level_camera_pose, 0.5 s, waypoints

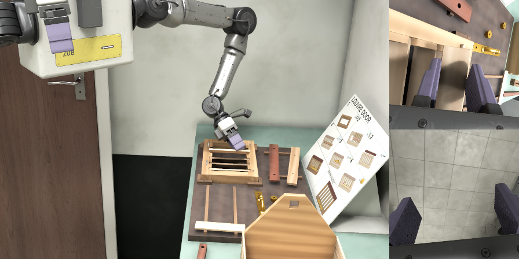R -244 210 878, 13 99 -7, 28 -10 -96, 94. L 171 727 1519, 53 65 -55, -3 -63 -78, 33. Base. Camera 840, 1 40 92, 100 -2 0
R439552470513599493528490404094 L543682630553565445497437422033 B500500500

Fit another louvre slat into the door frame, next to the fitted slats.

R439552469 L545688644553559438496429429001
